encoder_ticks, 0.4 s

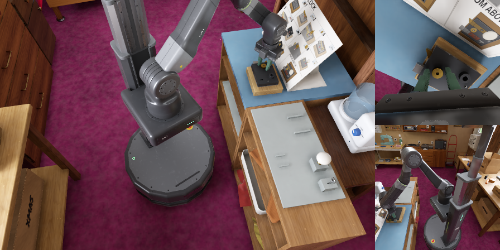R joints -91 49 86 0 45 170, 116 512 72, 0 0 -100, 98 19 0, 35. Torso joints 403. Base. Camera 714 -267 1044, -46 26 -85, 55 84 -4
1013,2600,3028,2048,2563,3979,35,403,0,0,2048

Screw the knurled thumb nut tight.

1014,2600,3028,2047,2565,3793,35,402,0,0,2048
